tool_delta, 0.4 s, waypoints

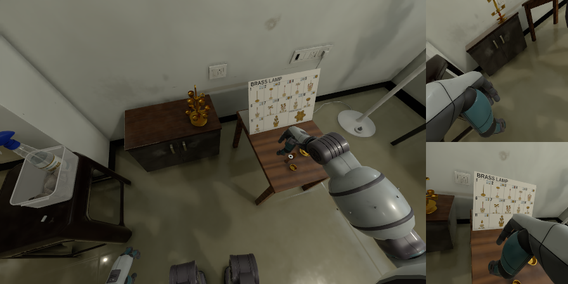R 314 647 379, -25 97 7, 31 2 95, 27, tips 21 25 153, 22 91 154, 9 54 93. L -340 878 -88, 0 100 -1, 12 -1 -99, 45, tips 21 -25 153, 30 -91 154, 6 -91 154. Base. Head -7 58. Camera 1214, 0 85 53, 100 0 0

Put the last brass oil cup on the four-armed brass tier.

R349475533489503531499t500500500i499500500m500500500 L500500500500500500501t500500500 B500500500 E501500
